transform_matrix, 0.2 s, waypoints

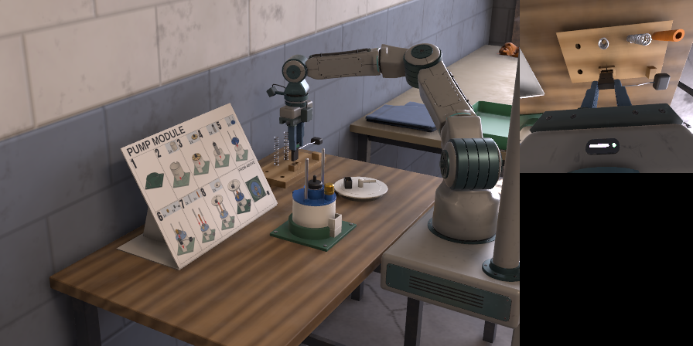R 630 -194 102, -1 0 -100, 0 -100 0, 29. Base. Camera -380 1515 808, 51 -77 -37, -83 -55 -1
matrix: 1.000 -0.002 -0.007 0.630 -0.002 -1.000 -0.005 -0.194 -0.007 0.005 -1.000 0.102; gripper: 0.029
base: 0.000 0.000 0.000

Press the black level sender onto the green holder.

matrix: 1.000 -0.002 -0.007 0.604 -0.002 -1.000 -0.004 -0.175 -0.007 0.004 -1.000 0.124; gripper: 0.000
